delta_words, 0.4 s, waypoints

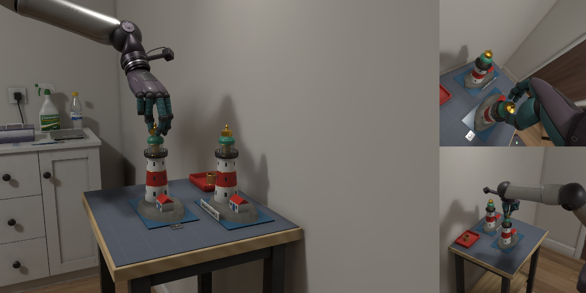R -146 155 890, -1 100 1, 62 1 -79, 30, tips 15 25 124, 24 69 125, 6 69 125, -10 41 61, -22 40 54. Base. Camera 346, 0 22 98, 100 -1 0

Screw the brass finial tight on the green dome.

R left 2 down 1 away 1 ccw 54 tipright 1 open 1t500500500i500500500m500499500r500498503l500500505 B500500500
